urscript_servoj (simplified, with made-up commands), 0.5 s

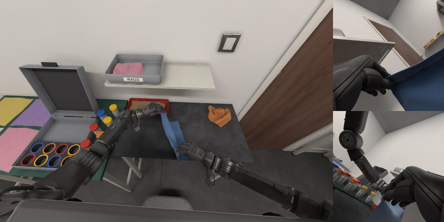R joints 9 52 -61 111 9 25 22, 345 -38 155, 33 75 -57, 23 52 82, 0, tips 11 40 104, 18 43 106, 1 41 107, -11 38 102, -23 40 92. L joints 28 19 -31 59 -46 57 71, 567 50 155, 31 -79 -53, -19 49 -85, 0, tips 11 -39 105, 17 -46 106, 3 -42 107, -10 -38 103, -23 -40 91. Torso joints 845. Base. Camera 129 4 709, 63 4 -78, 6 -100 0
right: servoj([0.1518, 0.9134, -1.0594, 1.9418, 0.1653, 0.4282, 0.3892])
right: rq_move(255)
right: set_thumb([0.011, 0.040, 0.104])
right: set_index([0.018, 0.043, 0.106])
right: set_middle([0.001, 0.041, 0.107])
right: set_ring([-0.011, 0.038, 0.102])
right: set_little([-0.023, 0.040, 0.092])
left: servoj([0.4851, 0.3321, -0.5327, 1.0252, -0.7949, 0.9928, 1.2452])
left: rq_move(255)
left: set_thumb([0.011, -0.039, 0.105])
left: set_index([0.017, -0.046, 0.106])
left: set_middle([0.003, -0.042, 0.107])
left: set_ring([-0.010, -0.038, 0.103])
left: set_little([-0.023, -0.040, 0.091])
set_torso([0.845])
set_base([0.000, 0.000, 0.0000])

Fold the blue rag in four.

right: servoj([0.1018, 0.7143, -1.1023, 1.8103, 0.1171, 0.4019, 0.2862])
right: set_thumb([0.015, 0.061, 0.095])
right: set_index([0.016, 0.029, 0.100])
right: set_middle([0.004, 0.031, 0.102])
right: set_little([-0.023, 0.039, 0.092])
left: servoj([0.4669, 0.5126, -0.6412, 1.1346, -0.9257, 0.9077, 1.4003])
left: set_thumb([0.015, -0.064, 0.093])
left: set_index([0.016, -0.029, 0.100])
left: set_middle([0.004, -0.034, 0.102])
